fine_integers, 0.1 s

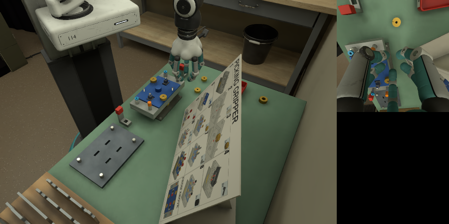R 427 235 126, 0 1 -100, 76 -66 -1, 32, tips 0 -24 146, 23 -8 147, 14 19 146, -14 19 147, -23 -8 147. Base. Camera 938 -186 636, -57 38 -73, 57 82 -2
42691,23458,12558,-28505,-13010,-75,3190,0,-2372,14641,2282,-777,14683,1445,1943,14628,-1426,1919,14675,-2347,-768,14657,0,0,0

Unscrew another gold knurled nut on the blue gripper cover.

42876,20623,13676,-30751,-6414,81,3207,0,-2369,14644,2351,-761,14690,1442,1932,14631,-1380,1976,14636,-2409,-817,14678,2,5,0
